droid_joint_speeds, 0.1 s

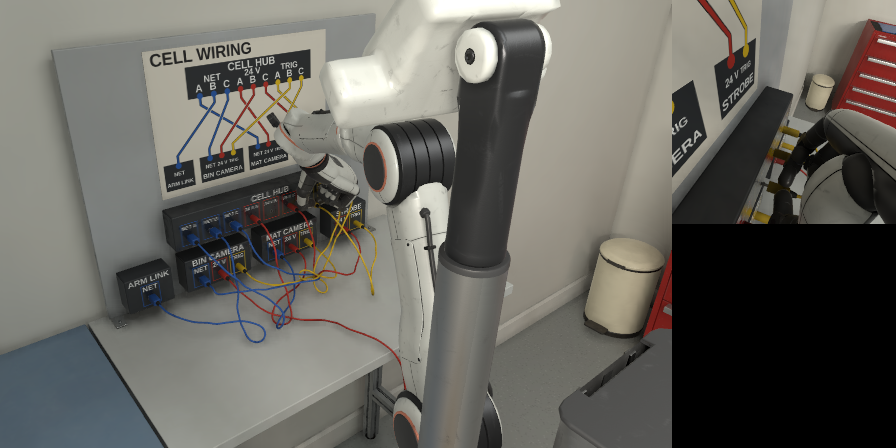R joints 15 18 91 -52 57 90, 708 -257 157, 40 6 -92, -2 -100 -8, 0, tips 24 53 154, 27 78 157, 9 65 89, -14 62 79, -32 59 72. Torso joints 429. Base. Camera -288 468 772, 69 -55 -47, -62 -79 1

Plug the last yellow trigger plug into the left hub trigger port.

[-0.01, 0.09, -0.14, 0.02, 0.13, -0.08, 1.00, 0.000, 0.000, 0.000, 0.000, 0.000, 0.000, 0.000, 0.000, 0.000, 0.000, 0.000, 0.000, 0.000, 0.000, 0.000, 0.000, 0.000, 0.000, 0.00]
